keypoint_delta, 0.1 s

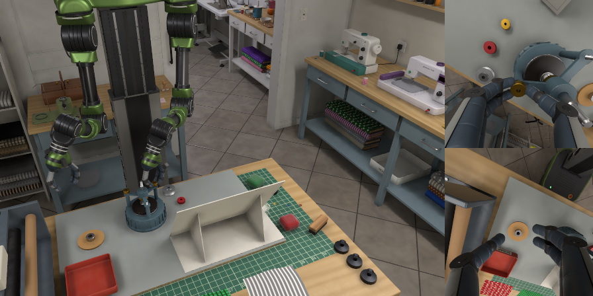R -596 886 1096, 0 100 1, 60 -1 80, 45, tips 0 -32 145, 12 30 146, -12 30 146. L -286 969 1210, -1 100 1, -60 1 -80, 16, tips 0 18 145, 12 -15 147, -12 -15 146. Base. Camera 1971, 0 55 83, 100 0 0

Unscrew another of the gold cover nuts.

R500500500498500496503500504t500500500i500500500m500500500 L500500500513499506487499489t500499500i500501500m500500500 B500500500
